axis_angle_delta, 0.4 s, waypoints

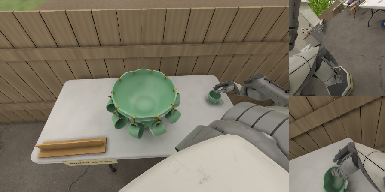R 289 -794 72, 58 55 -59, 56 -81 -20, 20, tips 16 32 134, 26 69 135, 7 69 135, -11 44 71. L 484 298 353, 0 0 -100, 93 -37 0, 21, tips 14 -25 134, 16 -76 135, 7 -47 80, -11 -43 71. Base. Head -38 50. Camera 114 -49 727, 50 -39 -77, -61 -79 0

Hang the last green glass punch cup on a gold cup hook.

right position: 0.0 0.0 -1.9; rotation: 0.76 0.62 0.19 0.7; gripper: 0.7; thumb: 0.1 0.7 0.0; index: 0.0 -0.8 0.0; middle: 0.0 -0.8 0.0; ring: 0.0 0.0 0.0
left position: 0.0 0.0 0.0; gripper: 2.0; thumb: 0.0 0.1 0.0; index: 0.0 0.0 0.0; middle: 0.0 0.0 0.0; ring: 0.0 0.0 0.0
base: 0.0 0.0 0.0
head: 0.2 0.0
